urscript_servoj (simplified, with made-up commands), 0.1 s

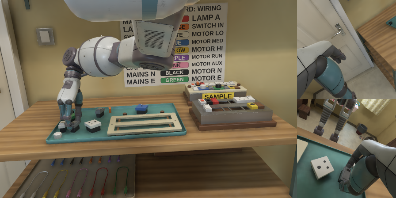R joints 77 7 -79 55 99 -100 -116, 660 79 39, 0 0 -100, -96 26 0, 23, tips 21 28 153, 22 89 155, 8 54 85. L joints -2 54 42 123 64 -91 6, 460 575 291, 0 0 -100, -100 0 0, 119, tips 21 14 152, 30 -130 154, 6 -130 154. Torso joints 553. Base. Camera -235 -196 396, 95 -2 -30, -3 -100 -4
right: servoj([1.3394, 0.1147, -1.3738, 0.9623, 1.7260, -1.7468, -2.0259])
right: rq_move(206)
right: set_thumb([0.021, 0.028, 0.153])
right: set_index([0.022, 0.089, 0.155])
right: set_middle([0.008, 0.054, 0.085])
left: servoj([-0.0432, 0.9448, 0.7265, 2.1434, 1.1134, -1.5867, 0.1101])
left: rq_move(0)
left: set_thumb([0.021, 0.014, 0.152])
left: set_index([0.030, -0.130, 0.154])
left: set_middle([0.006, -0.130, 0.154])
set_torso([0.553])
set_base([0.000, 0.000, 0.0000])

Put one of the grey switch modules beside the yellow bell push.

right: servoj([1.3444, 0.1199, -1.3691, 0.9747, 1.7296, -1.7531, -2.0163])
right: rq_move(238)
right: set_thumb([0.022, 0.045, 0.150])
right: set_index([0.024, 0.072, 0.152])
right: set_middle([0.008, 0.054, 0.082])
